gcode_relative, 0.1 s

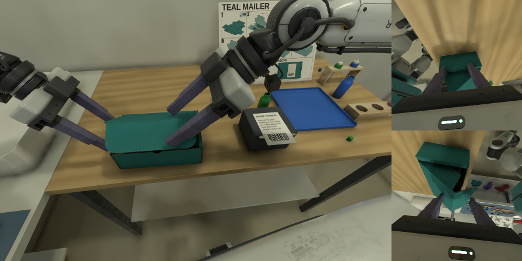R 388 -49 151, 15 69 -71, -98 20 -1, 82. L 466 107 83, -11 -51 -86, 98 -21 0, 70. Base. Head -17 49. Camera 143 -23 402, 63 -19 -75, -29 -96 0

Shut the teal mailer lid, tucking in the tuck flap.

T1 G91 G1 X1.0 Y0.0 Z-3.4 A-1.3 B-4.1 C4.4 S47.7
T2 G91 G1 X0.0 Y0.0 Z0.0 A0.0 B0.0 C0.0 S70.2
